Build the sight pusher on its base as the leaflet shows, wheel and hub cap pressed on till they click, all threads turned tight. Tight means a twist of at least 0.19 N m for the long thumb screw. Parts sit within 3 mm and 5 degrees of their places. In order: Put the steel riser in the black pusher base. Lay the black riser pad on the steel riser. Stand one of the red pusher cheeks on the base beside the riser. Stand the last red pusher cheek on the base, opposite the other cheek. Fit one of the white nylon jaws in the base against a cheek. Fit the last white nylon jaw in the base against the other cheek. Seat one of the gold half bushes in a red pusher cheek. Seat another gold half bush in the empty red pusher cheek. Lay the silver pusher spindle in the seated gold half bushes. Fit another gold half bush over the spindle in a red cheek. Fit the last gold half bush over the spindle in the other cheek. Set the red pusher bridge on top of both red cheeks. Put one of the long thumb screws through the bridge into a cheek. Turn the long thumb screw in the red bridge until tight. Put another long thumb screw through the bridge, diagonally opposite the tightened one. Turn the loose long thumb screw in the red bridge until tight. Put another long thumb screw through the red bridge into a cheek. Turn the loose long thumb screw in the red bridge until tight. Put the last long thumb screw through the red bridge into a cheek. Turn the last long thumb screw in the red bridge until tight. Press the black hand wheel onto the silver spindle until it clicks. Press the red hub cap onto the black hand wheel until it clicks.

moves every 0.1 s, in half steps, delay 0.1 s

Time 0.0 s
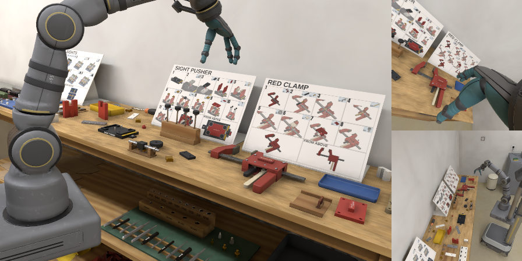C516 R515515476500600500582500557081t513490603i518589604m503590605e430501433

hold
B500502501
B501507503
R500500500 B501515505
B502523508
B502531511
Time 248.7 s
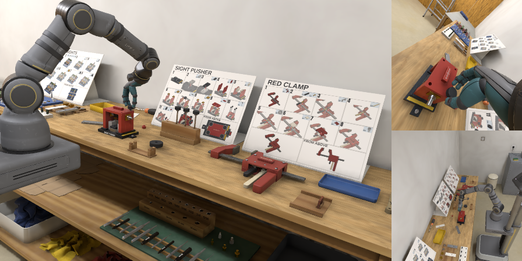C516 R439572577501600501419500559030t512518605i520561606m505560605e416499509

R502502501498374499500
R502502501498374499500
R500502500498376499500
R500502500498394499500
R499506502498422499500
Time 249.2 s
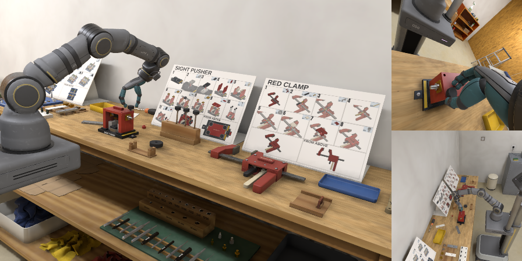C516 R439573577500600501403501475030t512518605i520561606m505560605e422513521

R499506502498454499500
R499504502
hold
hold
Rt500503500i500498500m500499500
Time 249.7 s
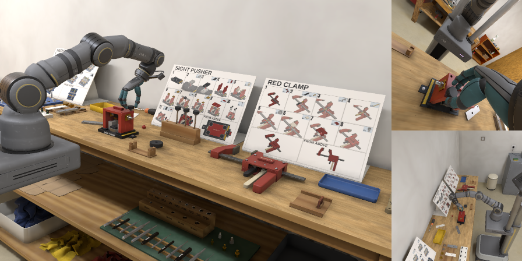C516 R439574577500600501419500442030t512518605i520561606m505560605e420518527

Rt500506500i500494500m500495500
R500500500500502500500t500506500
Rt500506500i500494500m500495500
R501500498500506500500t500500499i500494500m500495500
R501498498500514500500i500494500m500495500
R501498498500550500500t501507498i500498499m500498499
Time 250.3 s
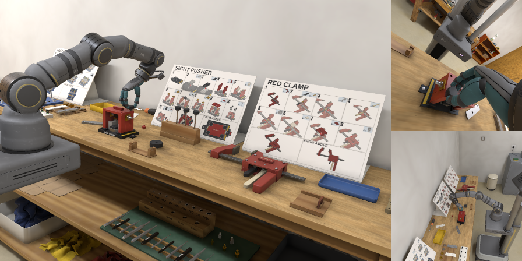C516 R439574577500600500418500443020t512522605i520554606m505554606e420518527

R502500501500588500500t502516497i499496498m500496498
R502500501500618500500t502522494i498493497m500493496
R501498498500628500500t503521494i498491497m500492496
R501498498500630500500i498490497m499491496
R500498500502630501500
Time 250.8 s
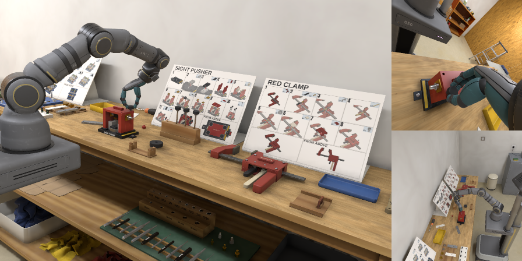C516 R439574577501600500400501503017t512524604i520553606m506554605e422509517

R500498500502630501500
R500498500502630501500
R500498500500628500500
R500498500500628500500
R502498501500628500500
